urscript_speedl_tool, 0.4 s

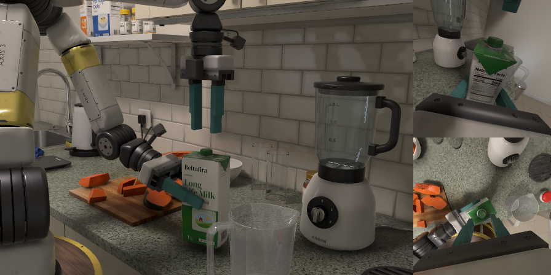R 0 137 809, 0 100 0, 71 0 -70, 46. L -1 297 813, 82 38 -43, -46 0 -89, 59. Camera 415, 0 20 98, 100 -1 0

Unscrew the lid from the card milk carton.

speedl(in_tool([0.003, 0.000, 0.024, 0.00, 0.00, 0.00]), a=5) # right
rq_move(148) # right
speedl(in_tool([0.000, 0.001, 0.000, 0.00, 0.00, 0.00]), a=5) # left
rq_move(132) # left
